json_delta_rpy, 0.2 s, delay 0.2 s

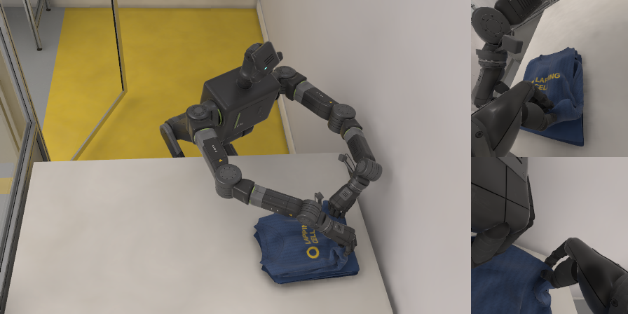R 776 -68 917, 29 16 -94, 73 60 33, 3, tips 18 34 125, 22 53 126, 9 53 127, -13 48 122, -28 49 110. L 635 5 918, -7 7 -100, -7 100 7, 2, tips 14 -34 125, 21 -52 126, 1 -50 126, -12 -48 121, -27 -49 109. Base. Camera 1210 -1036 2465, -48 44 -76, 60 80 8

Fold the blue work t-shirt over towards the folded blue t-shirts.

{"right": {"position": {"x": -2.7, "y": -5.0, "z": 6.8}, "rotation": {"roll": 0.6, "pitch": -0.4, "yaw": -0.5}, "grip": 0.00}, "left": {"position": {"x": -2.8, "y": -4.0, "z": 7.0}, "rotation": {"roll": -1.2, "pitch": 0.6, "yaw": -0.1}, "grip": 0.00}}
